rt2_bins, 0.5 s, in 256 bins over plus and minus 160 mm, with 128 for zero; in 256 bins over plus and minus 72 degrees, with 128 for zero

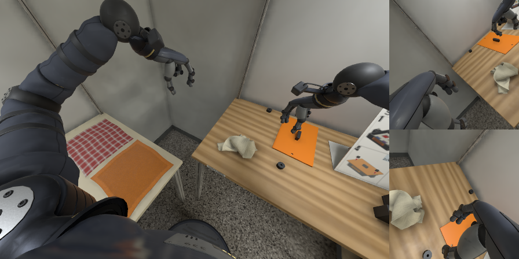R 566 -196 214, -19 -9 -98, 94 26 -20, 50, tips 15 16 124, 24 79 125, 6 83 125, -10 40 66, -21 39 60. L 493 209 335, 4 -11 -99, -87 48 -9, 54, tips 15 -12 124, 24 -78 125, 6 -83 125, -10 -40 66, -21 -39 60. Base. Head 20 49. Camera 124 27 573, 62 23 -75, 34 -94 0

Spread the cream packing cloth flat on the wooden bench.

0 146 195 71 124 156 95 165 128 132 128 128 124 128 128 123 128 128 128 127 128 128 127 128 66 57 119 117 70 150 128 124 128 128 129 128 128 132 128 128 128 128 128 128 128 128 128 128 128 128
